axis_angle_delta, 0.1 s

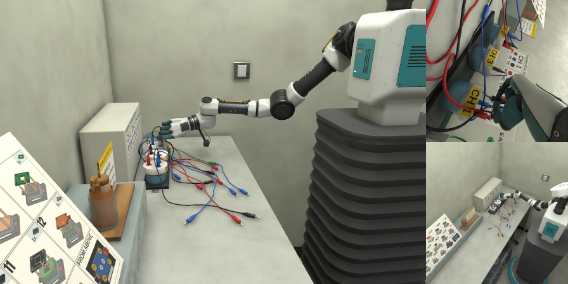R 686 -399 116, 91 -33 -27, 36 93 8, 0, tips 18 37 106, 18 58 108, 7 45 63, -10 43 56, -22 42 51. Base. Camera 599 842 512, -11 -94 -33, -99 12 0

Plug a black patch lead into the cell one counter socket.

position: 0.0 0.0 -0.4; thumb: 0.1 1.1 -0.5; index: 0.2 -1.1 -0.7; middle: 0.0 0.0 0.0; ring: 0.0 0.0 0.0; little: 0.0 0.0 0.0
